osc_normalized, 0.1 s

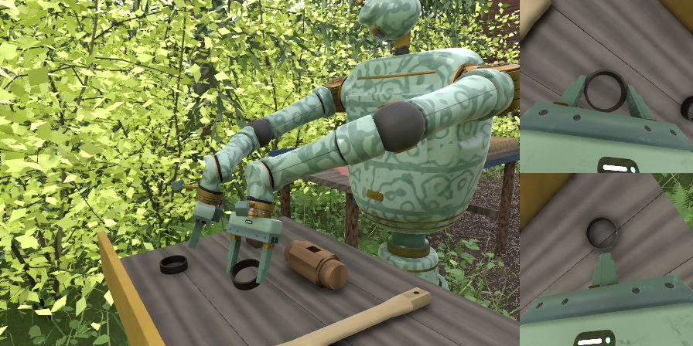R 638 -159 865, 34 -15 -93, -41 -91 0, 0. L 595 59 866, 34 15 -93, 43 -90 1, 70. Base. Camera 895 685 1234, -47 -86 -22, -87 49 -4

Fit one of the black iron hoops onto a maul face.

[0.000, 0.000, 0.000, 0.000, 0.000, 0.000, 0.27, -0.002, 0.004, 0.006, 0.000, 0.000, 0.000, -0.08, 0.000, 0.000, 0.000]
